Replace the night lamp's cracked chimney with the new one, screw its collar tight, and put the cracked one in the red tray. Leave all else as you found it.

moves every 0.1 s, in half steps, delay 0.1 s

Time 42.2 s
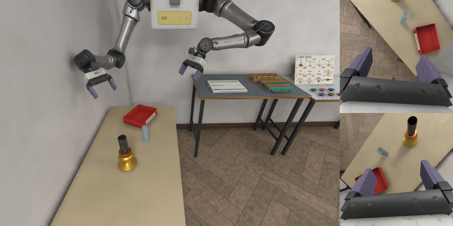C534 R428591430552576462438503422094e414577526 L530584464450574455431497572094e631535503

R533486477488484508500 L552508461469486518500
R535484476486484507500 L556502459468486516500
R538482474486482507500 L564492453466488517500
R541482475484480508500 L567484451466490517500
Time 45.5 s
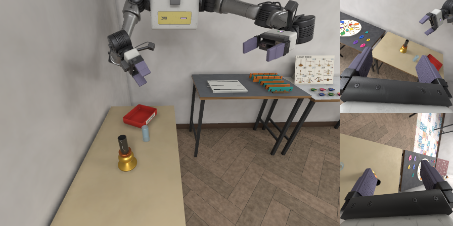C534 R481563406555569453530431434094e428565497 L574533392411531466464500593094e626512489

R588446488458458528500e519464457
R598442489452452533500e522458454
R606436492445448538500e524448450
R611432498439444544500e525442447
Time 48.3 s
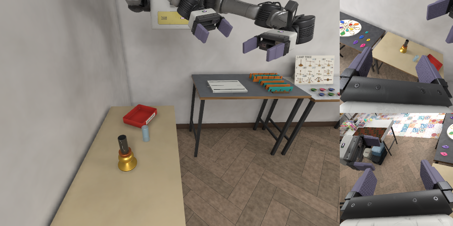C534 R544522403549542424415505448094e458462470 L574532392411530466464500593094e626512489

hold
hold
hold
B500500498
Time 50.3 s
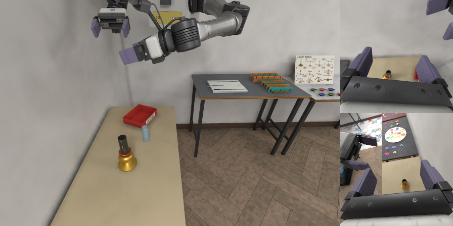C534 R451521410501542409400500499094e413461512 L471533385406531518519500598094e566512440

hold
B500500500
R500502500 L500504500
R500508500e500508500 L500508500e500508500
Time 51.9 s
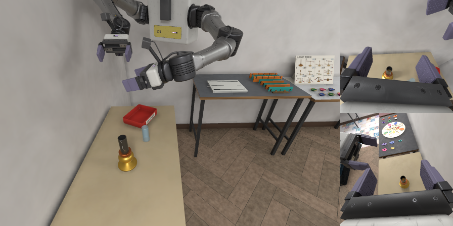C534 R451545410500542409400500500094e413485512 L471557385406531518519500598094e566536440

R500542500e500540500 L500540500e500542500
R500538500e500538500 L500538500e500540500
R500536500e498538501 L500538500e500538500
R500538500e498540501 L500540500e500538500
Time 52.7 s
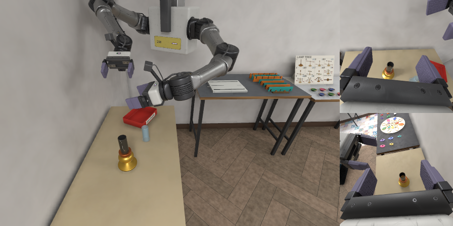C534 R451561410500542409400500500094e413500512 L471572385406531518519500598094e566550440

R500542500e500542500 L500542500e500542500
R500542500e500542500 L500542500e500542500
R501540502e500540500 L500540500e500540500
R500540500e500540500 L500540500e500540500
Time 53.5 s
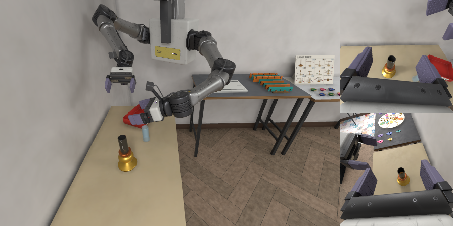C534 R451579410500542409400500500094e413519512 L471590385406531518519500598094e566569440

R500540500e500540500 L500540500e500540500
R500540500e500540500 L500540500e500540500
R500540500e500540500 L500540500e500540500
R500540500e500540500 L500540500e500540500
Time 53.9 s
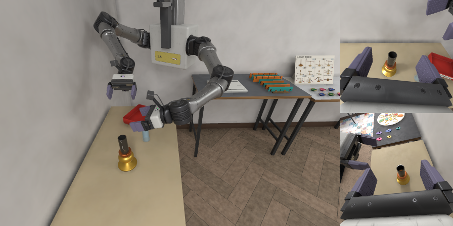C534 R451587410500542409400500500094e413527512 L471598385406530518519500598094e566577440

R500540500e500540500 L500540500e500540500
R500538500e501538502 L500538500e500540500
R500540500e501540502 L500540500e500542500
R500542500e500542500 L500542500e500542500
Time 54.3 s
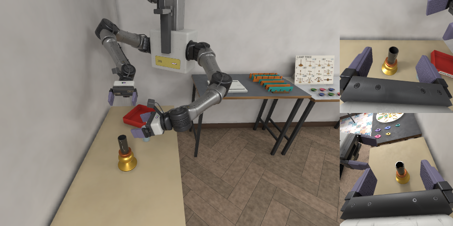C534 R451594410500542409400500500094e413533512 L471605385406530518519500598094e566584440

R500542500e498542501 L500544500e500542500
R500540500e500542500 L500542500e500542500
R500542500e500542500 L500542500e500542500
R500542500e500542500 L500542500e500542500
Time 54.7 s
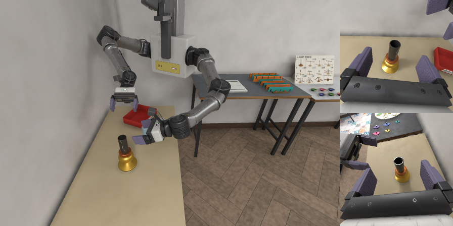C534 R451603410500542409400500500094e413542512 L471614385406531518519500598094e566592440

R500542500e500542500 L500542500e500542500
R500542500e500542500 L500542500e500542500
R500542500e500542500 L500540500e500540500
R500542500e500542500 L500542500e500542500
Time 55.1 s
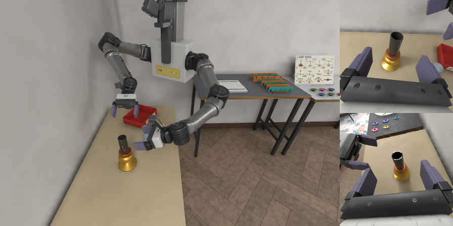C534 R451611410500542409400500500094e413550512 L471623385406530518519500598094e566601440

R500540500e501540502 L500540500e500540500
R500534500e502534504 L500534500e502538499
R500526500e502528504 L500524500e502532499
R500518500e501520502 L500518500e502524499
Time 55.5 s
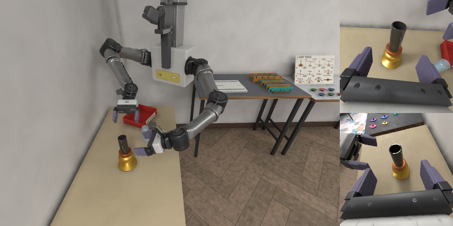C534 R451620410500542409400500500094e413560512 L471631385406531518519500598094e566611440

R500512500 L500512500
hold
hold
hold
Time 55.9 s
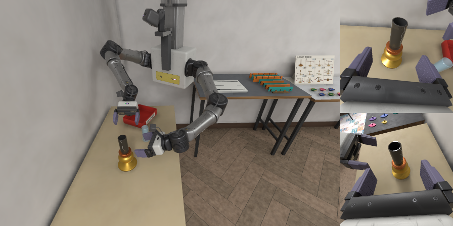C534 R451621410500542409400500500094e413561512 L471632385406530518519500598094e566612440

hold
R500504500e501506502 L500506500e500506500
R500518500e501518502 L500518500e500518500
R500534500e500534500 L500534500e500534500
R501548502e499546498 L500548500e498544501
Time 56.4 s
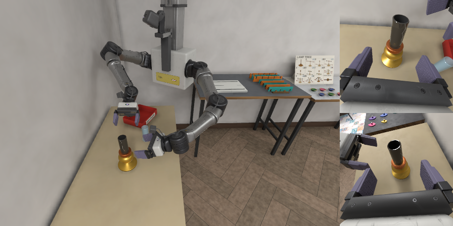C534 R450624410500542409400500500094e413563512 L471635385406531518519500598094e566614440

R500556500e498554496 L500556500e498552501
R500554500e499552498 L500552500e498550501
R500546500e500548500 L500546500e500546500
R500538500e501538502 L500538500e502540499
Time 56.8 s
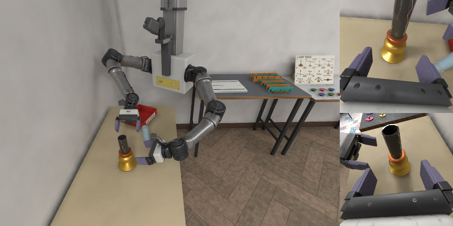C534 R451634410500542409400500500094e413573512 L471646385406530518519500598094e566624440

R500522500e502524504 L500524500e502528499
Le503512501
hold
hold
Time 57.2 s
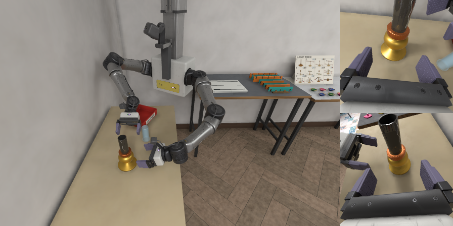C534 R451638410500542409400500500094e413578512 L471650385406530518519500598094e566629440

hold
R500504500500500500476 L498504501
R500506491497500499500 L487522502502502508500
R500512478493500499500 L473540504504502516500
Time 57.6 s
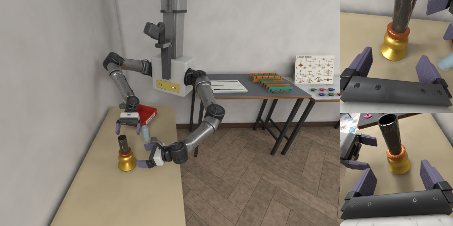C534 R451638410500542409400500500094e413578512 L471650385406530518519500598094e566629440

R501524453487500500500 L450550512505502520500
R500534433482500500500 L432542516504502518500
R501532421485500501500 L427528514504502512500
R499522422489500501500 L436512512501500506500
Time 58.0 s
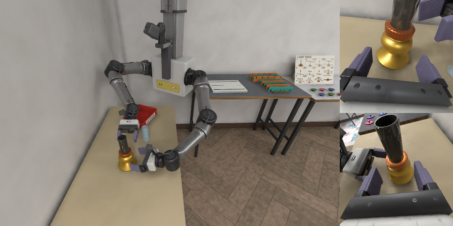C534 R451644397501532405400500500070e416594506 L458659387404517521521500598094e552640442

R499510436494500501500 L451504509
R501506453 L465502506
R501504466 L476500505
R499504476 L482500504
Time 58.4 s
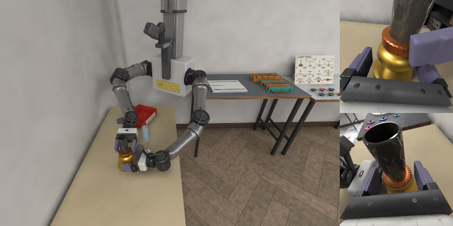C534 R451646387501530405400500499070e423600502 L451660389403516520521500598094e546640442

hold
R500498496 L498500501
R500500500
R500500500500500500476 L500502500500500500468
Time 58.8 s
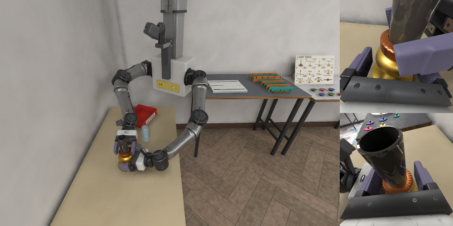C534 R451646384501530405400500499070e426602501 L449660389403516520521500598094e545640442

hold
R499500498 L498500501
hold
hold
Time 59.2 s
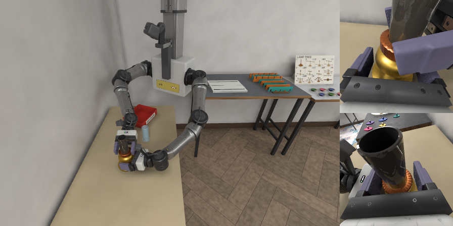C534 R451646384501530405400500499063e426602501 L449660389403516520521500598085e545640442

hold
hold
hold
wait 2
R502500499499486498500
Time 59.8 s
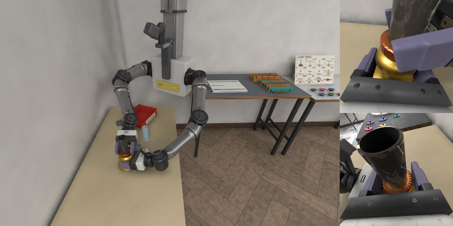C534 R451646384501530405400500499059e426602501 L449660389403516520521500598075e545640442

R504500500499470498500
R504500500500462500500
R504500500500462500500
R504500500500462500500
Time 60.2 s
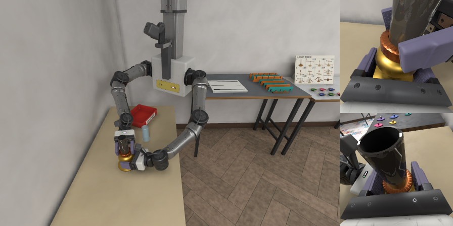C534 R452646384521530407402500478059e420607502 L449660389403516519520500598075e545640442

R504500500500460500500
R505500502500460500500
R504500503500464500510
R501500502500478500503
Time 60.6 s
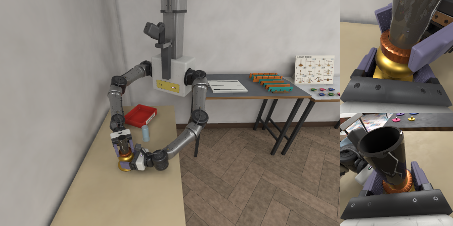C534 R453646385543530415410500455059e418613503 L449660389403516520520500598075e545640442

hold
R494498496
R487496497
R487496509
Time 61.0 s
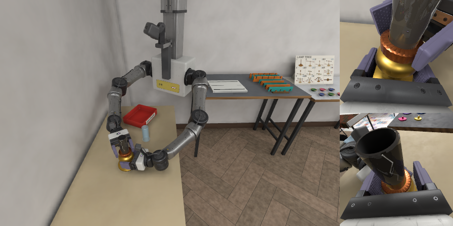C534 R453646385549530418414500449063e419616502 L449660389403516520520500598075e545640442

R480498519
R490498521
R506498513
R523498484
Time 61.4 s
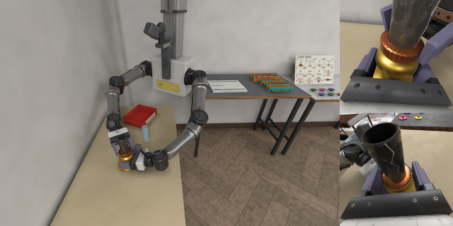C534 R451645388548530417413500450062e415615504 L449660389403516520520500598075e545640442

R531500460
R518502460
R496502479
R474502515
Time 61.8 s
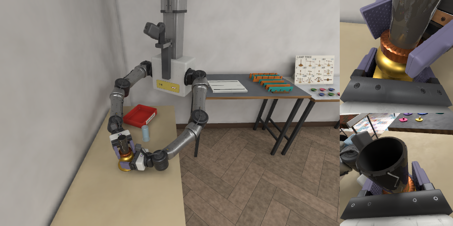C534 R455645382548530418414500449062e426617500 L449660389403516520521500598075e545640442

R467500541
R477498543
R500500522
R524500486
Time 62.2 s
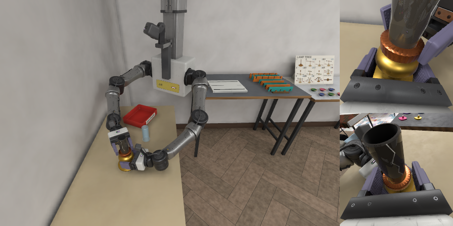C534 R451645388548530417413500450062e414614505 L449660389403516520520500598075e545640442

R533500459
R518500460
R496500479499498498500
R473500513
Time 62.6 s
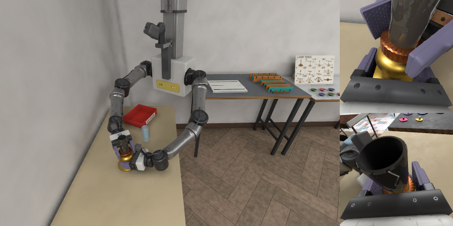C534 R455645382548530418414500450062e424617501 L449660389403516520521500598075e545640442

R466500539
R477500543
R501500524
R522500487
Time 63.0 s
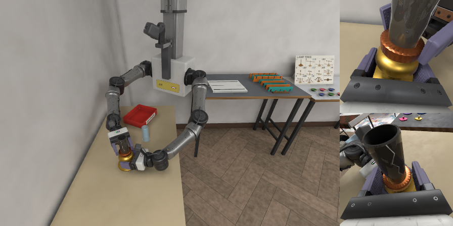C534 R451645388548529417414501450062e415615504 L449660389403516520520500598075e545640442

R533500459
R518502460
R496502479
R473502513
